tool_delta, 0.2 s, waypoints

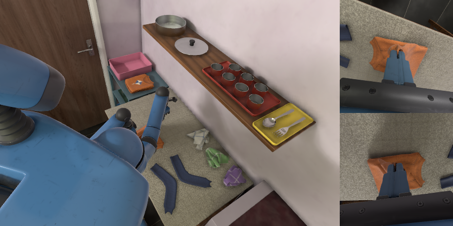R 18 968 813, 2 100 2, 64 0 -76, 3. L -159 977 658, 9 99 7, -65 0 76, 2. Base. Camera 1147, 5 75 66, 100 -7 0

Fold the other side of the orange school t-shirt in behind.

R501500500500501500498 L501500501500501500499 B508511500
